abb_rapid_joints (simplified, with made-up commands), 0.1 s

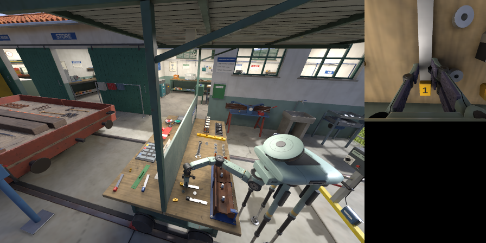R joints 44 97 -89 67 -84 94 -143, 851 -108 28, 0 0 -100, 23 97 0, 26. Torso joints 601. Base. Camera 941 726 1190, -3 -89 -45, -100 3 2
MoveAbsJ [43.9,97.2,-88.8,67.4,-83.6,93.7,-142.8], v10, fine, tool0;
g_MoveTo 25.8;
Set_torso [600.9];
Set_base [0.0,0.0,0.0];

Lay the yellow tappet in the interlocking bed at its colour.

MoveAbsJ [43.8,98.1,-88.3,67.2,-83.1,94.6,-142.7], v40, fine, tool0;
g_MoveTo 0.5;
